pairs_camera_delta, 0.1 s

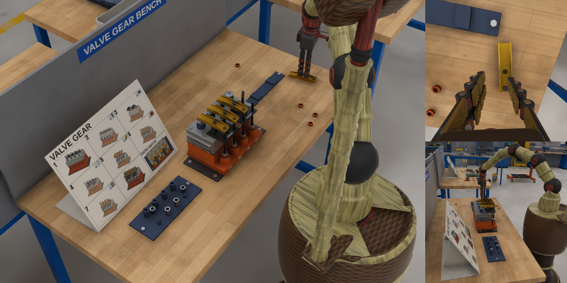R 365 -285 2178, 2 70 72, 40 -66 63, 39. Base. Camera 1451, -2 -69 -72

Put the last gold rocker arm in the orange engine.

position x=+0 y=-11 z=+21 rotation rx=+0.7 ry=+0.0 rz=-0.1 | base forward=+0 left=+0 turn_left=+0.0
